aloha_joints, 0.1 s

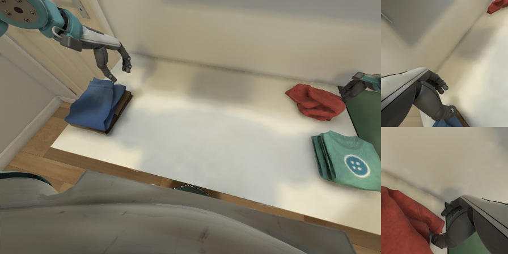R joints 94 56 -93 56 67 -45 40, 671 -540 39, 3 -2 -100, 89 -46 4, 49, tips 15 15 124, 21 79 126, 4 79 125. L joints 114 79 -89 126 81 -72 35, 469 309 172, -9 3 -100, -96 26 9, 42, tips 15 -19 124, 21 -75 125, 4 -76 125. Torso joints 200. Base. Head 12 62. Camera 178 13 453, 46 10 -88, 21 -98 0
[1.985, 1.380, -1.552, 2.207, 1.411, -1.250, 0.607, 0.44, 0.015, -0.019, 0.124, 0.021, -0.075, 0.125, 0.004, -0.076, 0.125, 1.642, 0.975, -1.623, 0.981, 1.168, -0.791, 0.692, 0.51, 0.015, 0.015, 0.124, 0.021, 0.079, 0.126, 0.004, 0.079, 0.125, 0.200, 0.000, 0.000, 0.000, 0.210, 1.082]

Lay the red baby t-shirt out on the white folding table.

[1.985, 1.380, -1.552, 2.207, 1.411, -1.250, 0.607, 0.43, 0.015, -0.018, 0.124, 0.021, -0.075, 0.125, 0.004, -0.076, 0.125, 1.616, 0.956, -1.620, 0.951, 1.169, -0.765, 0.691, 0.52, 0.015, 0.015, 0.124, 0.021, 0.079, 0.126, 0.004, 0.079, 0.125, 0.200, 0.000, 0.000, 0.000, 0.210, 1.082]
